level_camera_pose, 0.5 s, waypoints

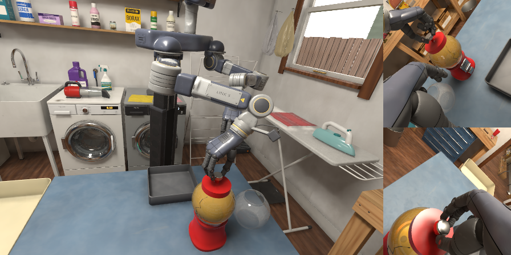R 114 375 474, -1 100 0, -92 0 -38, 22, tips 15 28 124, 23 67 125, 6 63 125, -10 40 64, -21 39 58. L 173 362 721, 0 100 0, 24 0 97, 96, tips 15 12 123, 23 -106 124, 6 -106 125, -10 -40 67, -21 -39 59. Base. Camera 1468, 4 43 90, 100 -9 0
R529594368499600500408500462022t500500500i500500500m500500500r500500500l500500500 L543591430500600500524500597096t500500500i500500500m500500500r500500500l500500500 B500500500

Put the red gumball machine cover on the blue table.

R529594368500600500489500401007t501513496i499493498m500493497r500500494l501500496 L543590430i499500500
